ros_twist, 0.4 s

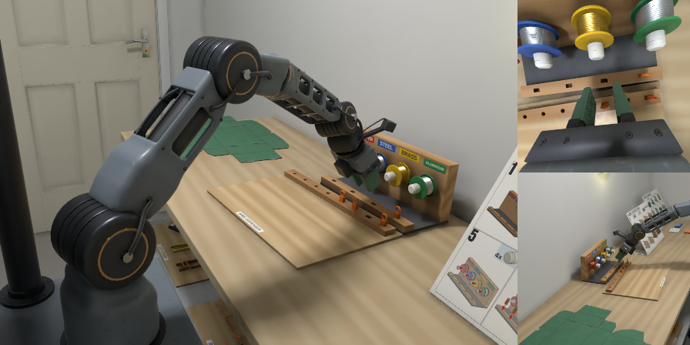R 671 180 893, 56 2 -83, 6 -100 1, 30. Base. Camera -4 -639 1314, 40 84 -37, 90 -43 2

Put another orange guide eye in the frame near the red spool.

twist: {linear: {x: -0.049, y: 0.113, z: -0.006}, angular: {x: 0.03, y: -0.09, z: 0.07}}
gripper: {position: 0.030}
cmd_vel: {linear: {x: 0.000, y: 0.000}, angular: {z: 0.000}}
